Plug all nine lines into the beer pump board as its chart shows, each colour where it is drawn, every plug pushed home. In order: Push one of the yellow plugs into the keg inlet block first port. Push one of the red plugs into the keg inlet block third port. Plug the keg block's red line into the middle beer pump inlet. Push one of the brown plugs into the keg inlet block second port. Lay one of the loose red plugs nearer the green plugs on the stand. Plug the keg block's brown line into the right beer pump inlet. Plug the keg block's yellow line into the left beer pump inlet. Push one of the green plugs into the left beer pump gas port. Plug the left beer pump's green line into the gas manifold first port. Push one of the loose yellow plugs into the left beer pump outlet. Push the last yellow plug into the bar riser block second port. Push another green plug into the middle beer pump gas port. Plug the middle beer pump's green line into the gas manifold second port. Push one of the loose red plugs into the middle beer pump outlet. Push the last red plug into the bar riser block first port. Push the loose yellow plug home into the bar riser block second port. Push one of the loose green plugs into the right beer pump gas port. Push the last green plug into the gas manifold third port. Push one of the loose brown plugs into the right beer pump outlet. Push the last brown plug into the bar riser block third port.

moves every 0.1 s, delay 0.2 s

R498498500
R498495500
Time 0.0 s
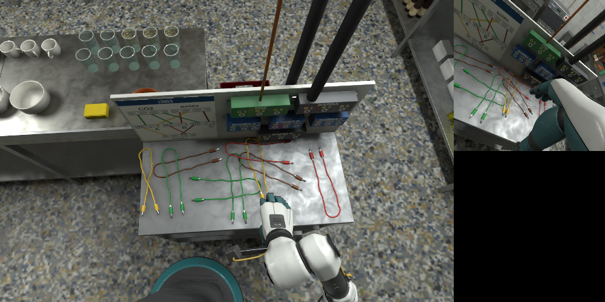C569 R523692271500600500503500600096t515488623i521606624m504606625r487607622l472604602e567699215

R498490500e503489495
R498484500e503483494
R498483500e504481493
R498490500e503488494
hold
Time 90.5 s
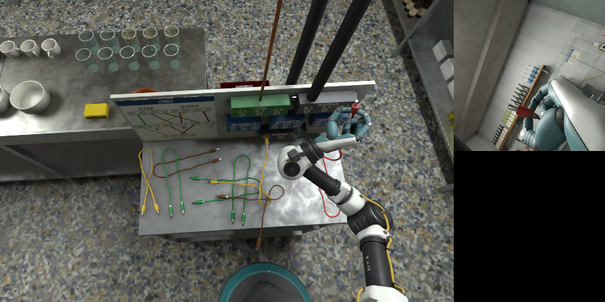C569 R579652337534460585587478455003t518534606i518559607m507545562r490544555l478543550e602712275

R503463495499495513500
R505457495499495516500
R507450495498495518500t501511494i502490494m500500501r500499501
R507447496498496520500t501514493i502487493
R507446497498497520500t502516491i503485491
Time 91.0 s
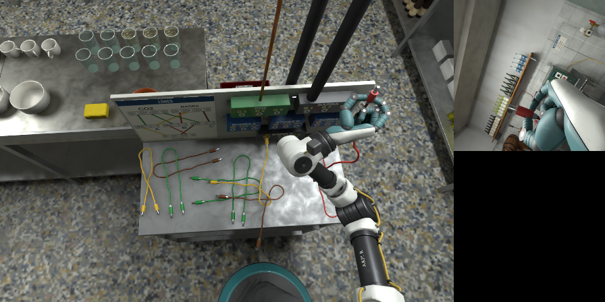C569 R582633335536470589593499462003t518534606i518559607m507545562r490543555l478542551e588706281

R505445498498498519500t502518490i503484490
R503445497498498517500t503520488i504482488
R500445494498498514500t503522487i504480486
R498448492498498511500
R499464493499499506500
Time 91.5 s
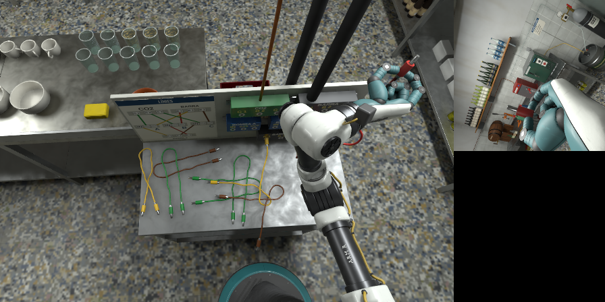C569 R584609335539486591590525466002t518535605i519559607m507545563r490543556l478542551e557685288

R500483495
R501496498500500500500
hold
hold
hold
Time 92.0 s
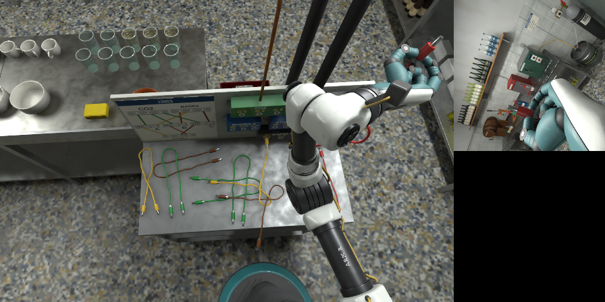C569 R583600334539490592589530466002t517535605i518559607m507545563r490543556l478542551e549675287

hold
hold
hold
hold
hold
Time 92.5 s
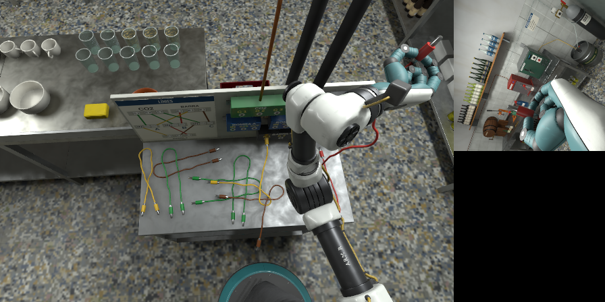C569 R583600334538490592589530466002t517535605i518559607m507545563r490543556l478542551e549675287

hold
hold
hold
hold
hold
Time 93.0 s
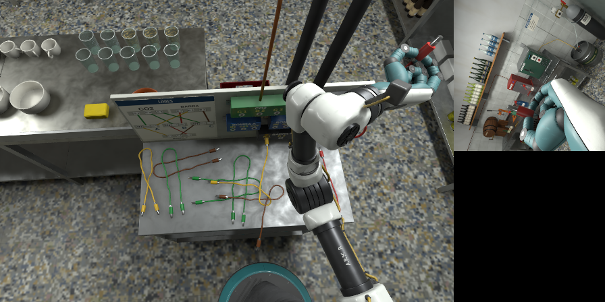C569 R583600334539490592589530466002t517535605i518559607m507545563r490543556l478542551e549675287

hold
hold
hold
hold
hold
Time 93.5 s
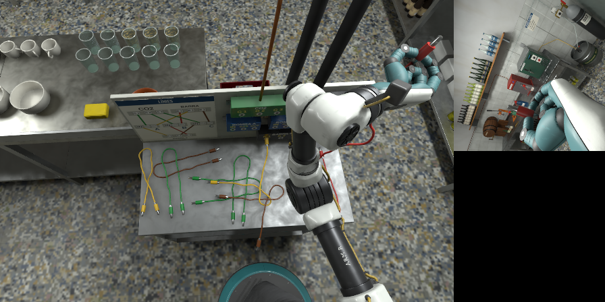C569 R583600334539490592589530466002t517535605i518559607m507545563r490543556l478542551e549675287

hold
hold
hold
hold
hold
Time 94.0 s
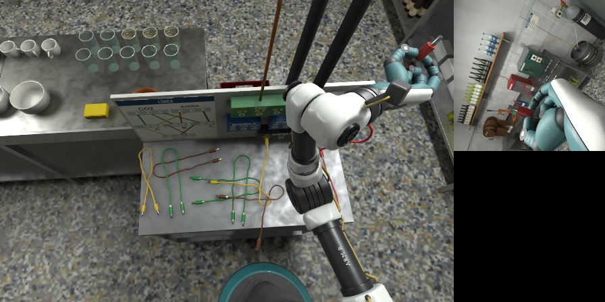C569 R583600334539490592589530466002t517535605i518559607m507545563r490543556l478542551e549675287

hold
hold
hold
hold
hold
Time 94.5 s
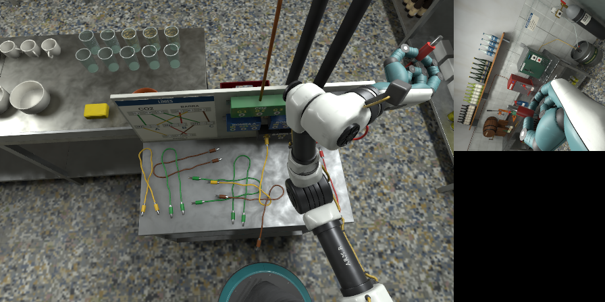C569 R583600334539490592589530466002t517535605i518559607m507545563r490543556l478542551e549675287

hold
hold
hold
hold
hold
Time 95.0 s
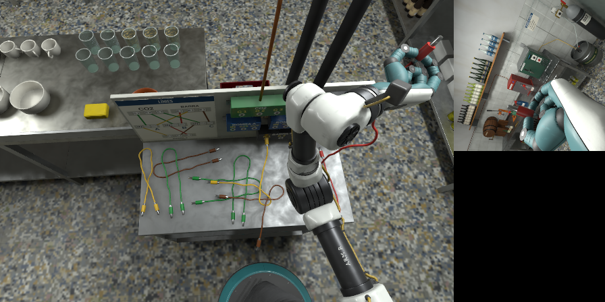C569 R583600334539490592589530466002t517535605i518559607m507545563r490543556l478542551e549675287

hold
hold
hold
hold
Rt505521487i505480487
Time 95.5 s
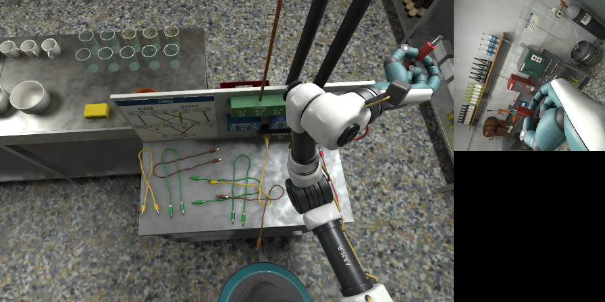C569 R583600334539490592589530466002t517535605i518559607m507545563r490543556l478542551e549675287

hold
hold
hold
hold
hold
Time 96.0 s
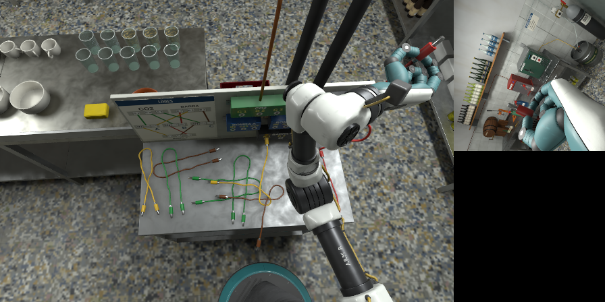C569 R583600334539490592589530466002t520535605i518558607m507545563r490543556l478542551e549675287

hold
hold
hold
hold
hold
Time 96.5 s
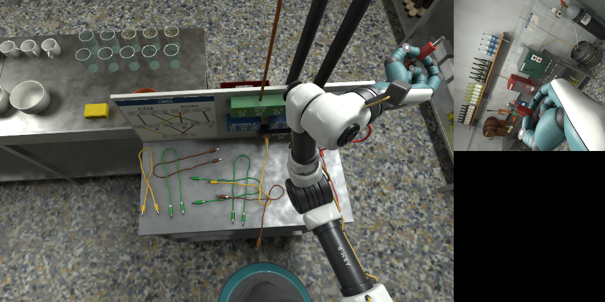C569 R583600334539490592589530466002t520535605i518558607m507545563r490543556l478542551e549675287

hold
hold
hold
hold
hold
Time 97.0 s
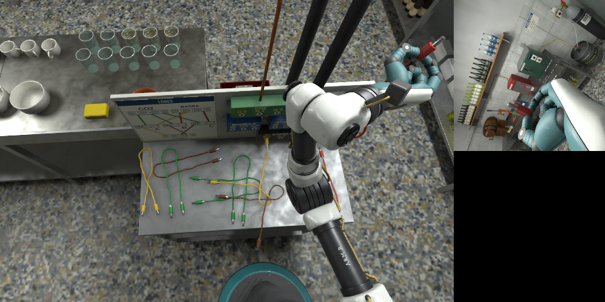C569 R583600334539490592589530466002t520535605i518558607m507545563r490543556l478542551e549675287

hold
hold
hold
hold
hold
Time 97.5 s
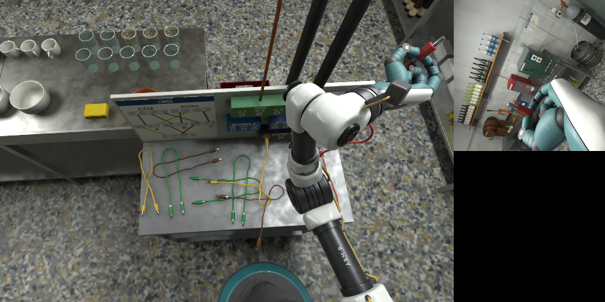C569 R583600334539490592589530466002t520535605i518558607m507545563r490543556l478542551e549675287

hold
Rt501521488
hold
hold
R491501499
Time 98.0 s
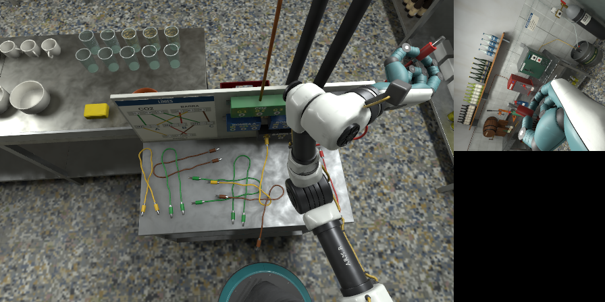C569 R583600334539490592589530466002t519535605i518559607m507545563r490543556l478542551e549675287

R482504499500500501500
R473506500499500501500
R470506499
R467507499499500500500t502519489i504481488
R466508498t501515492i503485491m500500499r499501499l500500499
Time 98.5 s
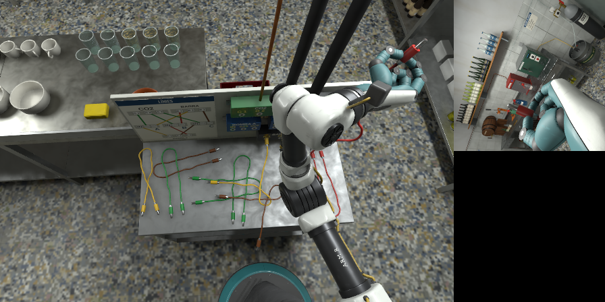C569 R574603334539491592589530465002t519535605i518559607m507545563r490543556l478542551e543676284

R461509496499499500500t501511495i502489494l500501499
R455510494499499499500t501509496i502490495
R446512490
R439513487500499498500l500499501
R436513482500498497500
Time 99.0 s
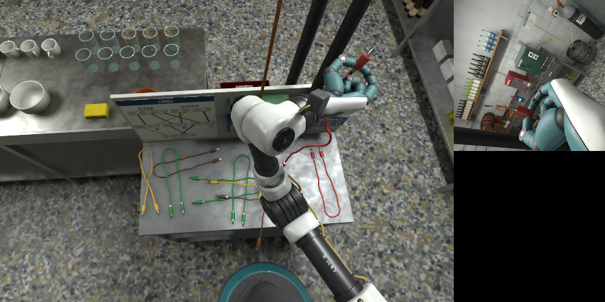C569 R554609333538492592589529466003t518534606i520559607m507545562r489544555l478543550e530679277

R434514479501497496500m500500501
R436515476501496496500t502511495i501489494l501500500
R437517473501496495500t502514493i501487492
R438518470501495495500t502516491i501485490r500500501
R440521468501495495500t503518490i501483489
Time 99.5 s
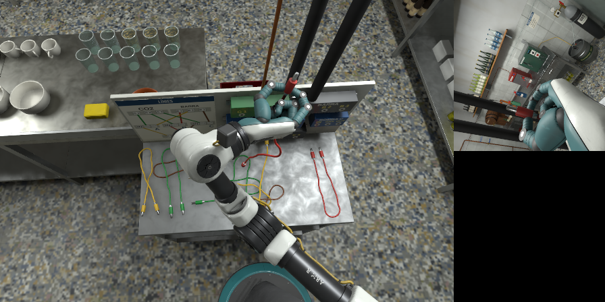C569 R522616323533489594592524470003t518534606i521559607m507545562r489544555l478542550e515683261

R444523468500494495500t503520489i502482488
R449526469499494495500t504522487i504480487
R458524472499495496500
R466521474499496497500t503519489i504482489r500500499
R471519477499496497500t502517490i503484490
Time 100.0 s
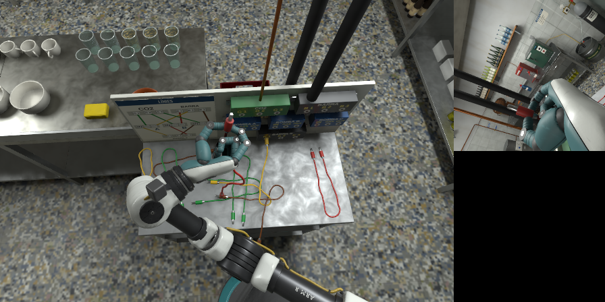C569 R495629309524487596596516478002t519535606i518558607m507545563r489544556l478542551e505689245

R474520478498495497500t502517491
R477522480497495497500t501512494i502488493m500500499
R481524482496496497500t502509496i501490495
R486524487496497497500i502491495
R491522492496498498500
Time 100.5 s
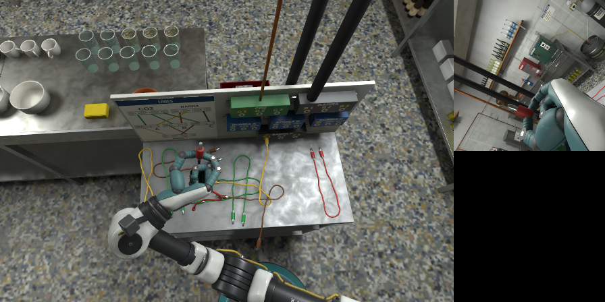C569 R482640299516490598598510485003t519534606i518558607m507545562r490543555l478542550e503695234

R496518496496499499500
R499516499495499499500
R501515500495499499500
R502514501496499499500
R502513501497500499500
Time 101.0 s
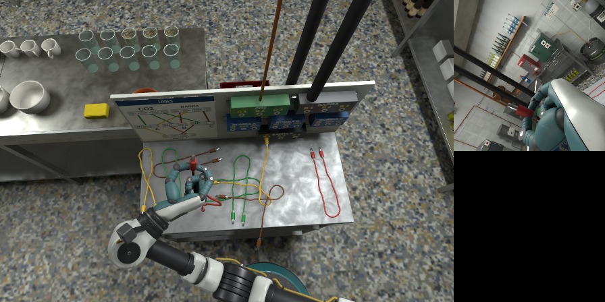C569 R480650298513497599599506487003t519534606i519559607m507545562r490543555l478542550e503700230

R503512501497500499500
R503510501497500499500
R503508501497500500500
R502506501497500500500
R502506500
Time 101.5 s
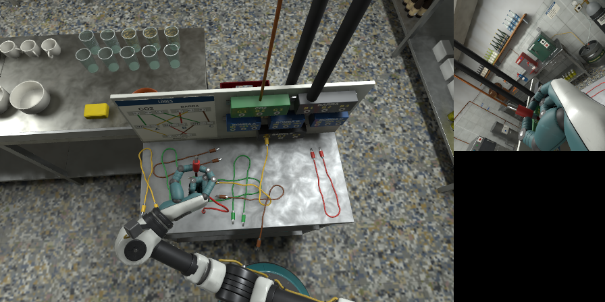C569 R481656299513502599599504487003t519534606i519559607m507545562r490543555l478542550e505703229

R503506500498500499500
R503506501498500499500
R502503500
hold
hold
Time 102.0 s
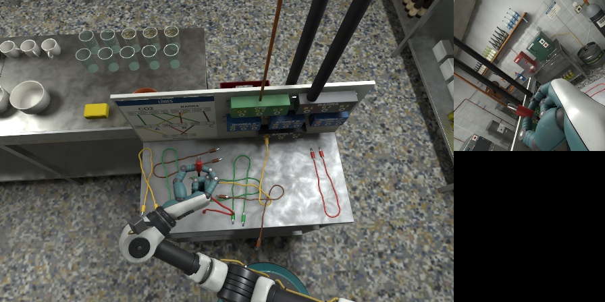C569 R482660301513505599599503487003t519534606i519559607m507545562r490543555l478542550e506705230

hold
hold
hold
R501498497
hold
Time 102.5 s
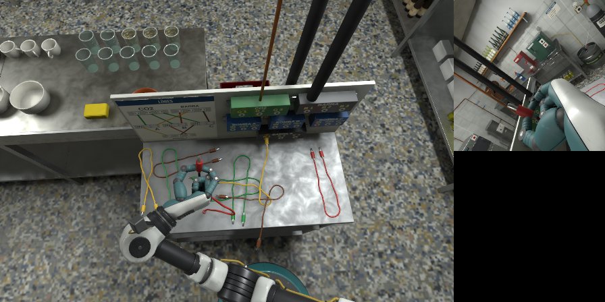C569 R482660301513505599599503487003t519534606i519559607m507545562r490543555l478542550e506705229

Rt500510495m500500501
hold
hold
hold
R507512504496500499500
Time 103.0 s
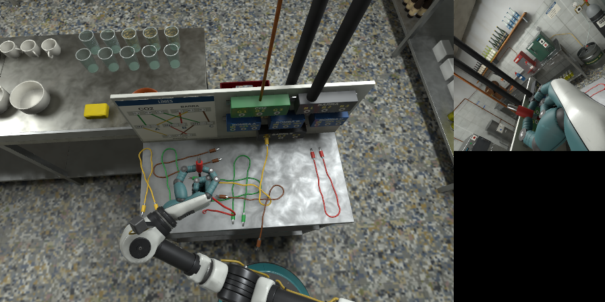C569 R482660300513505599599503487003t518534606i519559607m507545562r490543555l478542550e506705229

R515525511493500499500
R524538518489501498500
R531543521488501498500
R539546523487501497500
R546545522488501496500t502513494i502489494
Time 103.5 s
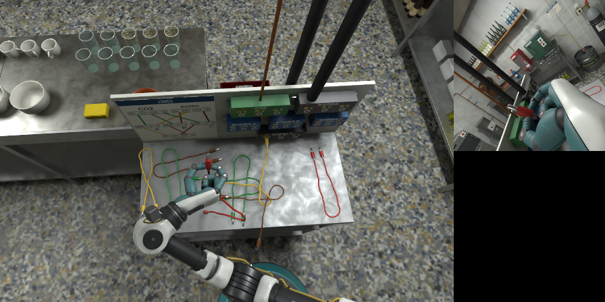C569 R490674307514517598599499486003t518534606i519559607m507545563r490543555l478542550e512713231

R554538517490501495500t502515492i502487492
R560530510494501494500t502517490i502484490
R564515497499501495500t503519489i501482489
R567506486502501498500t504521487i502481487
R566513486498496503500t504522487i503480487
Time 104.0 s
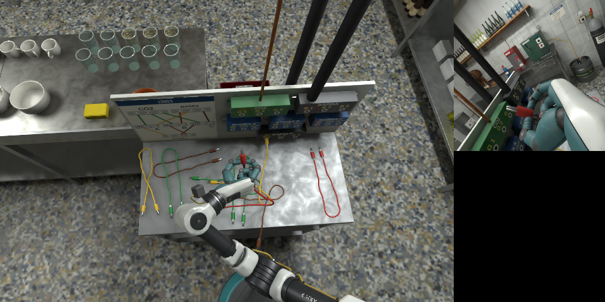C569 R516692314516529594598489486002t518535605i520558607m507545563r490543555l478542550e531731234

R561528495491490508500
R551541507487484510500
R542547516486481510500
R533551521487481508500
R528552522487483506500
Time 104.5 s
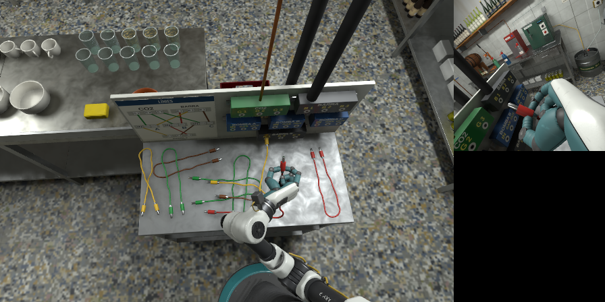C569 R543707315494541591600500506002t519535605i518559607m507545563r490543555l478542550e562745234

R524556522486487505500
R524559523483491504500
R524561523481495502500
R525559524480499501500
R526559527479502500500
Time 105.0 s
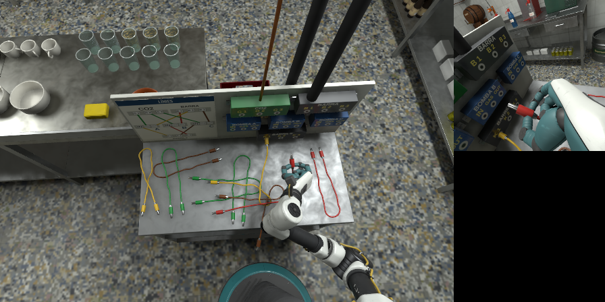C569 R555736326473560575596512525002t519535605i518559607m507545563r490543555l478542550e603738244

R526556531479505500500
R524552534479506501500
R521548536481506502500
R517542536483504503500
R512535534487503504500
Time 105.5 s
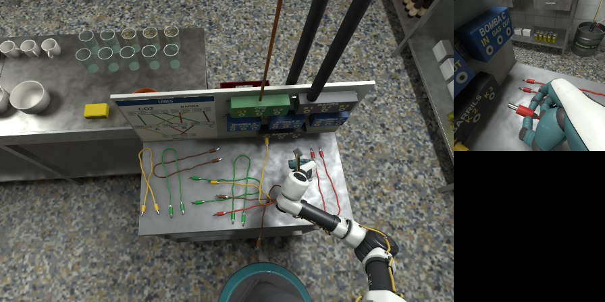C569 R568764341476582553597520513002t519535605i518559607m507545563r490543555l478542550e610727256

R506525530491502503500
R502518524494501502500
R499509513
R498502505
Rt502519488i504481488
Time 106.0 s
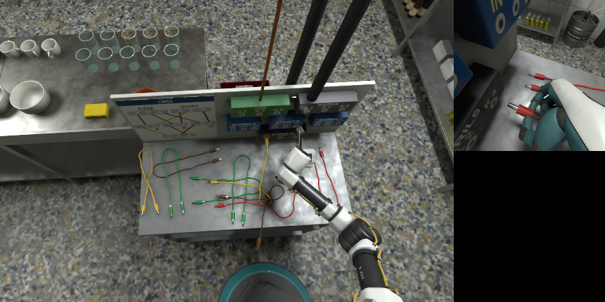C569 R571777354474588540596526506002t519535605i518559607m507545563r490543555l478542550e599728262

Rt501515492i503485491m500500499
Rt500511495i502489494r500501499l500501499
Rt500509496i501491495r500500499
Rl501500500
R499499499t501510495r500499500
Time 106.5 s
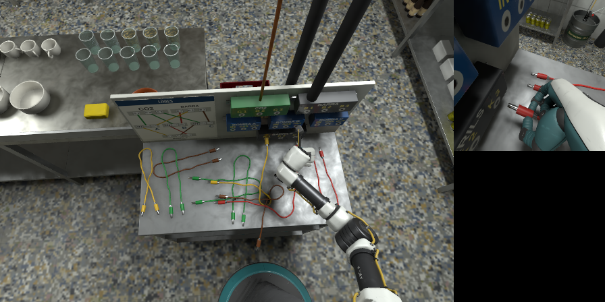C569 R571777354474588541596526506003t519534606i518559607m507545562r490544555l477543550e598728262

hold
hold
hold
R497498507502500500500
R496498513504500501500
R496498511
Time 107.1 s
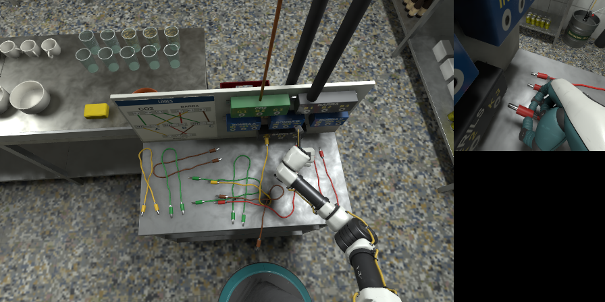C569 R570778356474587542596526507003t519534606i518559607m507545562r490543555l478542550e597728262

R498497505502500500500
R499497502
R500497502
R500498503
R499498503
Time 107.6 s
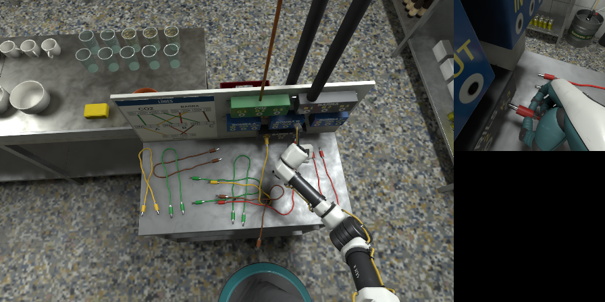C569 R569777359473586544596526507003t519534606i518559607m507545562r490543555l478542550e594728263

R499498502
hold
Rt501511495i502489494m500500501r500500501l500500501
R500498500t501513493i503487492
Rt501516492i503485491
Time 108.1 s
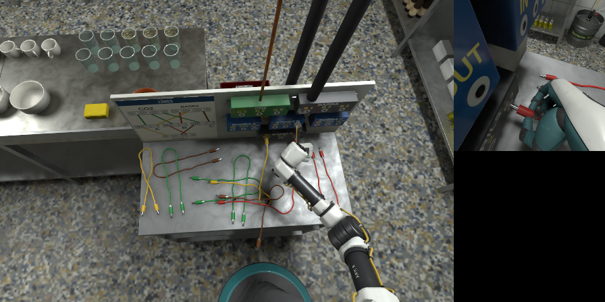C569 R569777360473586544596526507003t518534606i518559607m507545562r490543556l478542550e592728264

R500497501t502519489i504482489
R500494501t502521488i504481488
R500493503t503521487i504480486
R499494504
R498495506
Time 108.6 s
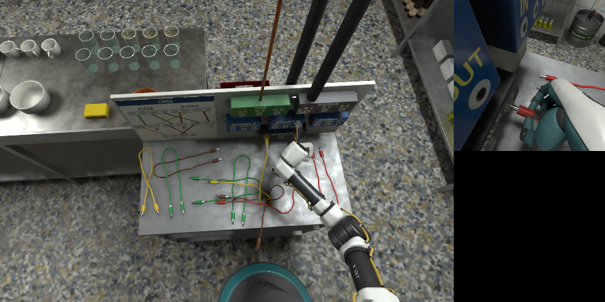C569 R570777360473586544596526507002t518535605i518559607m507545563r490543556l478542551e593728264

R497496508500501500500
R497496511499502500500
R496496511499503500500
R496494513500503500500
R496495515500503500500
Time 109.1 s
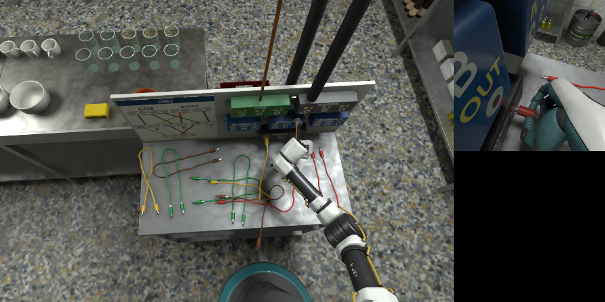C569 R569776363475587543596526504002t517535605i518559607m507545563r490543556l478542551e588727266

R496495515
R496495512
R497496508
R498496501502497500500
R499497498502496500500
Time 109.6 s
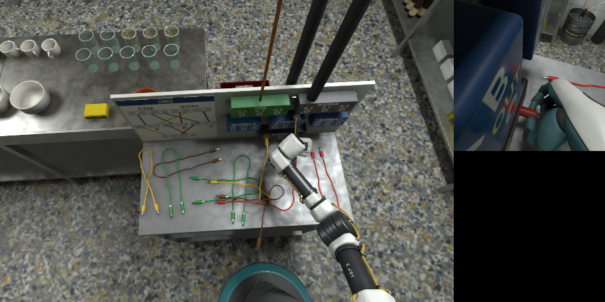C569 R569776365476587543596526500001t514536604i518560607m507545563r490543556l478542551e583725268

R499497497501496500500
hold
hold
hold
Rt502511495i502488495
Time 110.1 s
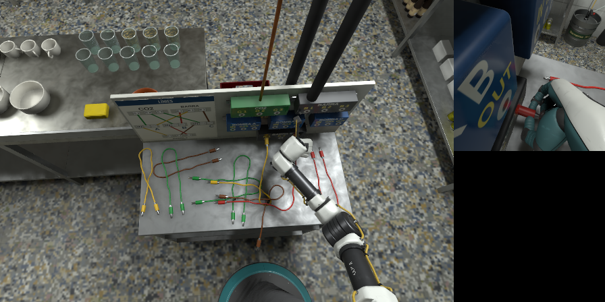C569 R569776364475586544596526504002t517536605i518559607m507545563r490543556l478542551e588726267

Rt499500500i500499500
Rt500498501i500502500
Rt500496500i500503499
Rt501494500i500504499m500499503r500499502l500499501
Rt501494500i499504499m500499506r500500504l501497503
Ri499504500m500500506r500499504l501499503
Rt501499501i500501501m500500506r500499503l501498504
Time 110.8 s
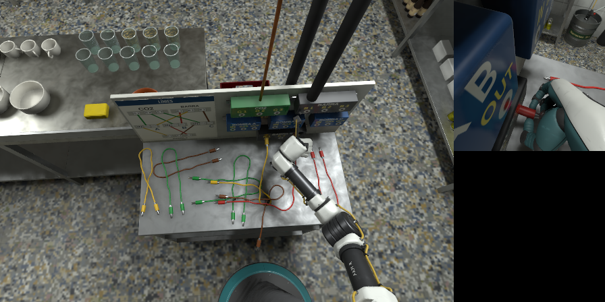C569 R569776364474586544596526505010t516530605i518565607m507544564r490542557l478541551e587726267

R503492496i500500501m500499505r500497504l501499505
R508481491500501500500m500499504r500498504
R512468483l500501503
R511459473500499500500r500500502l500500501
R497465462499491499500m500500501r500500502l500500501
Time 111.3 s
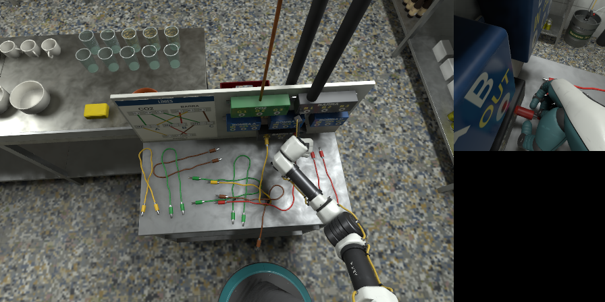C569 R570772362475586544596526504012t517528606i517567608m507543573r490540564l479539558e595725266

R476483454498479496500
R460498447498470494500
R456503444499467494500
R459500442499468495500
R463496441500468496500
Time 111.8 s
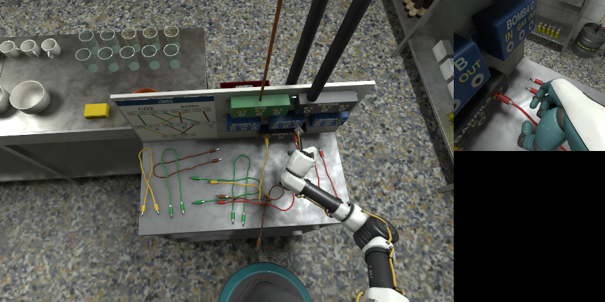C569 R563762342468588535593521531012t517528606i517567608m507543574r490540566l479539559e611724259

R466492439500467496500
R469488439501466497500
R471487446501466497500
R472490459500466496500
R470497474499467496500
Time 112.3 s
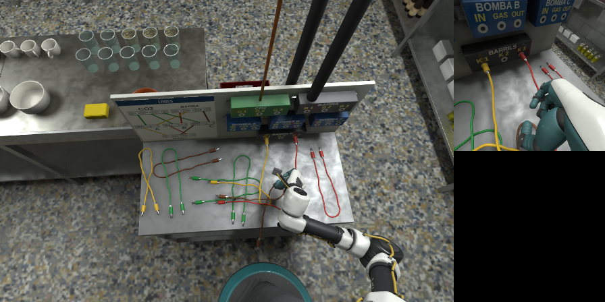C569 R546759313461590516564515575012t517528606i517567608m507543574r490540566l479539559e617731245

R469505488497468497500
R470510492496470499500
R474510489497473501500
R478506482498477503500
R483503478498481503500
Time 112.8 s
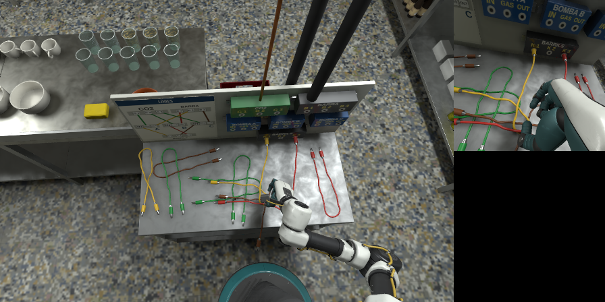C569 R533760302463592492518515597012t517528606i517567608m507543574r490540566l479539559e615733242

R489501480499487503500
R494500488
hold
hold
hold
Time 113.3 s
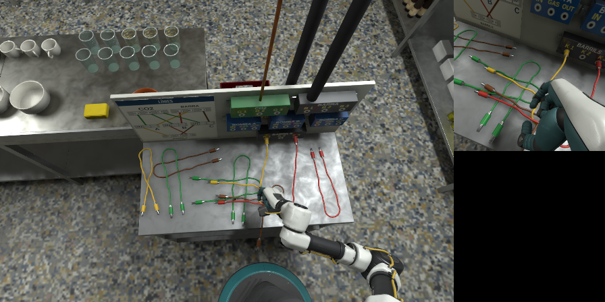C569 R527762294462591482494517598012t517528606i517567608m507543574r490540566l479539559e616734240

hold
hold
R498499500
hold
R498500500
hold
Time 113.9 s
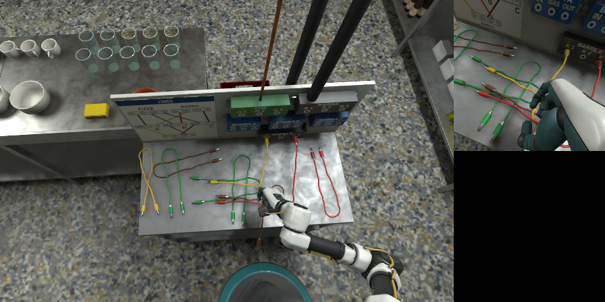C569 R527762294462591482494517598012t517528606i517567608m507543574r490540566l479539559e616734240

hold
hold
B503502498
B511510490
B523521479
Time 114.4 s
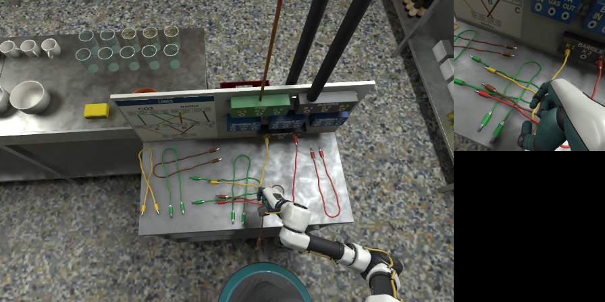C569 R527762294462591482495517598012t517528606i517567608m507543574r490540566l479539559e615734240

R493499499500499499500 B534530469
R491499498 B541535464
B542536463
B537533467
B530526473
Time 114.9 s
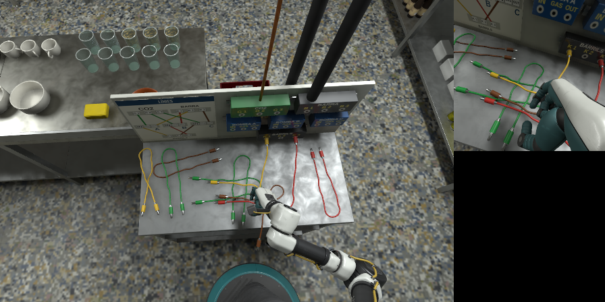C569 R516762295461591486504517598012t517528606i517567608m507543574r490540566l479539559e598735231

B518516483
hold
hold
hold
hold
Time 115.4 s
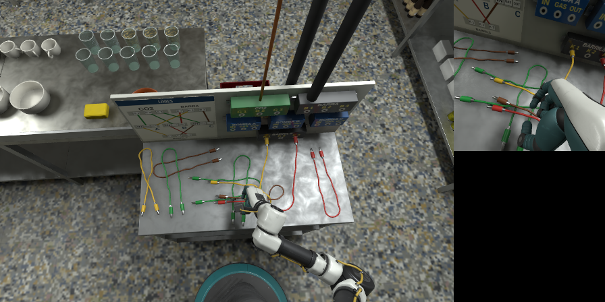C569 R512762296460591488510517598012t517528606i517567608m507543574r490540566l479539559e593733229

hold
hold
hold
hold
hold
